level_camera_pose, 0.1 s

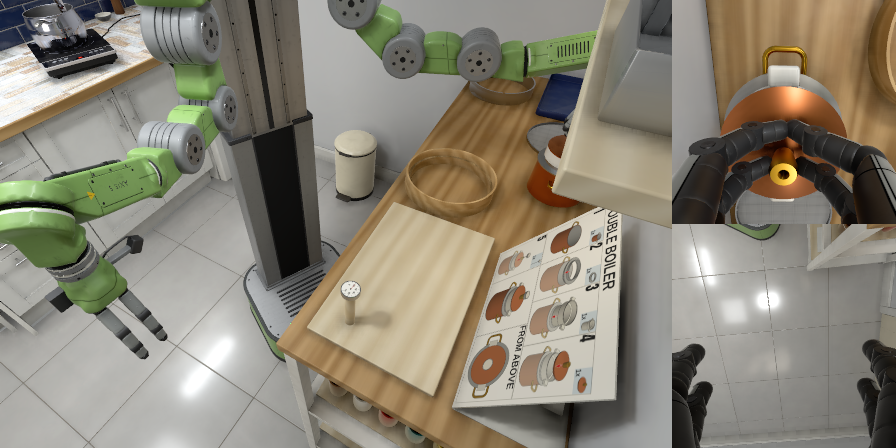R -371 561 318, 0 100 0, 83 0 -56, 126, tips 18 -74 147, 18 74 147, -18 74 147, -18 -74 147. L 623 571 824, 0 100 0, -86 0 51, 0, tips 19 8 142, 18 -4 141, -18 -16 145, -18 16 145. Base. Camera 1614, -1 72 69, 100 2 0
R407640329500600500583500444126t500500500i500500500m500500500r500500500 L656643456500600500414500551000t500500500i500500500m500500500r500500500 B500500500

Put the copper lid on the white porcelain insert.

L656643456500600500414500551045t500525504i500471506m500482501r500517501
